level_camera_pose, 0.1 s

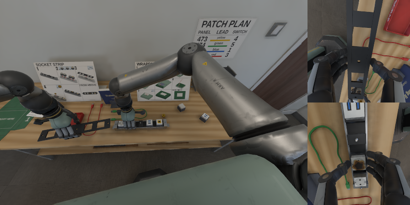R -141 587 321, 0 100 0, 5 0 -100, 37, tips 0 -28 145, 23 27 146, 0 27 147, -23 26 147. L -410 506 240, 0 100 0, -21 0 98, 53, tips 0 36 145, 23 -35 147, 0 -34 147, -23 -34 147. Base. Head -12 50. Camera 1427, 0 77 64, 100 0 0
R465647330500600500505500400037t500500500i500500500m500500500r500500500 L397627310500600500479500598053t500500500i500500500m500500500r500500500 B500500500 E500500

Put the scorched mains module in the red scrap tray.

R465647330500600500505500400018t500505500i500495500m500495500r500495500 L397626310500600500479500598038t500486498i500507499m500507499r500507499
